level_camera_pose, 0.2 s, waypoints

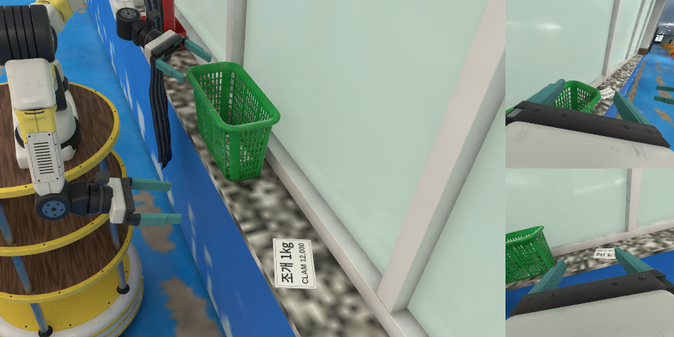R -146 806 832, 91 27 30, 32 -3 -95, 110. L -128 672 1262, 81 22 -54, -57 14 -81, 110. Camera 1758, 4 64 77, 100 -6 0
R464701458591527530532497405110 L468668565581522446443514419110

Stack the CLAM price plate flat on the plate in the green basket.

R475707458588538528531499405110 L464670562575531442435520427110
